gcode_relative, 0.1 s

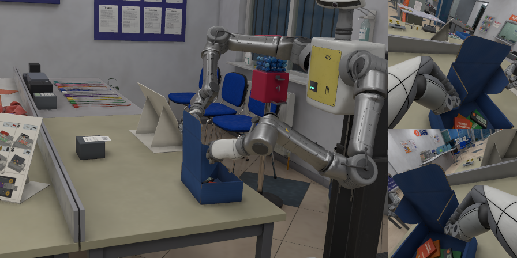R 630 -25 179, -16 80 -57, 98 19 0, 0, tips 17 42 135, 18 54 135, 7 47 76, -11 44 67. L 627 207 179, -13 -81 -58, -99 16 0, 0, tips 17 -42 134, 18 -53 135, 7 -47 76, -11 -44 67. Base. Camera 1156 1678 667, -28 -93 -25, -96 28 5

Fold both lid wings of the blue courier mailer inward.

T1 G91 G1 X-1.6 Y-9.0 Z-1.3
T1 M100 (thumb) 0.0 1.2 -0.1
T1 M100 (index) 0.0 -1.9 -1.1
T1 M100 (ring) 0.0 0.0 -1.1
T2 G91 G1 X-1.7 Y9.3 Z-0.9 A0.0 B0.0 C0.0 S0.1
T2 M100 (thumb) -2.0 -2.2 -1.1
T2 M100 (index) -0.4 2.0 -1.3
